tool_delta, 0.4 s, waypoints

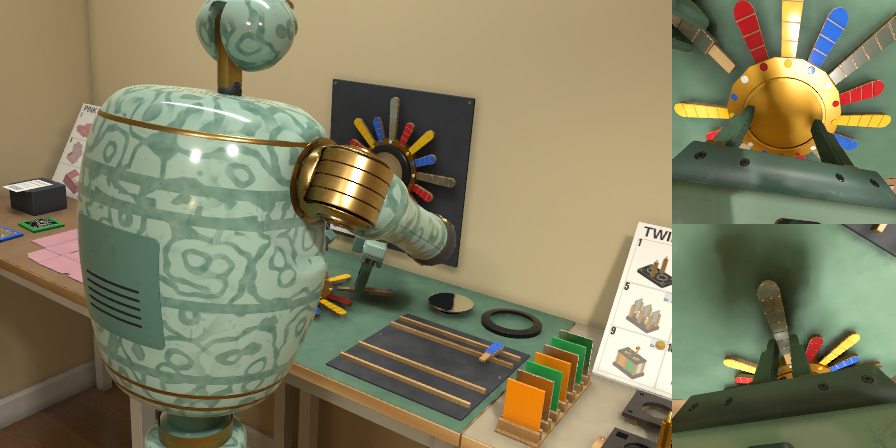R 83 637 1501, -26 97 2, -7 0 -100, 17. L -51 639 1510, 0 100 2, -85 1 -52, 80. Base. Camera 667, 1 31 95, 100 -5 0

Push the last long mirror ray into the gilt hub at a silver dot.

R500499510500500500483 L500501500499500500508
